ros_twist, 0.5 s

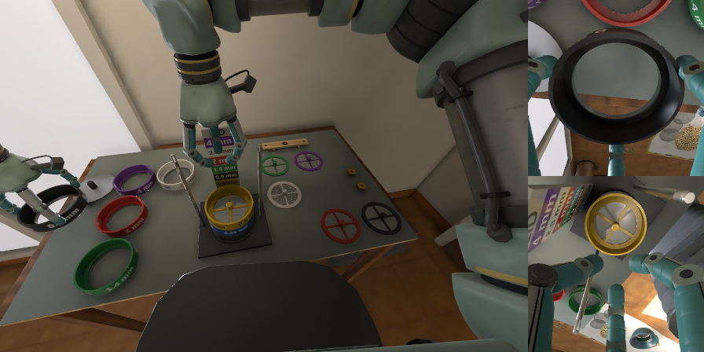R 404 73 283, 0 0 -100, -98 -19 0, 30, tips 0 -23 146, 20 12 147, -20 12 146. L 416 520 131, 0 0 -100, -71 -71 0, 119, tips 0 68 148, 58 -33 147, -59 -33 147. Base. Head -3 47. Camera 105 -1 538, 68 -4 -73, -6 -100 0

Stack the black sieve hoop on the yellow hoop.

right_twist: {linear: {x: -0.002, y: -0.129, z: 0.060}, angular: {x: 0.00, y: 0.00, z: 0.00}}
right_gripper: {position: 0.030}
right_thumb: {thumb_x: 0.000, thumb_y: 0.000, thumb_z: 0.000}
right_index: {index_x: 0.000, index_y: 0.000, index_z: 0.000}
right_middle: {middle_x: 0.000, middle_y: 0.000, middle_z: 0.000}
left_twist: {linear: {x: -0.006, y: -0.171, z: 0.155}, angular: {x: 0.00, y: 0.01, z: -0.23}}
left_gripper: {position: 0.104}
left_thumb: {thumb_x: 0.000, thumb_y: 0.000, thumb_z: 0.000}
left_index: {index_x: 0.000, index_y: 0.000, index_z: 0.000}
left_middle: {middle_x: 0.000, middle_y: 0.000, middle_z: 0.000}
cmd_vel: {linear: {x: 0.000, y: 0.000}, angular: {z: 0.000}}
head: {pan: 0.00, tilt: 0.00}
